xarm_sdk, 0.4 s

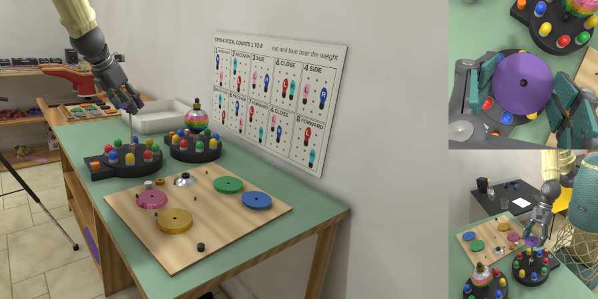R 672 19 1039, 50 10 -86, 17 -99 -2, 69. Camera 214 -872 1305, 66 64 -39, 71 -70 5
arm.set_servo_cartesian([671.8, 18.6, 1038.8, -178.9, -30.6, 9.2])
arm.set_gripper_position(525)

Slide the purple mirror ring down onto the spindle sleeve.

arm.set_servo_cartesian([670.6, 18.9, 1025.8, -179.2, -30.5, 9.3])
arm.set_gripper_position(451)
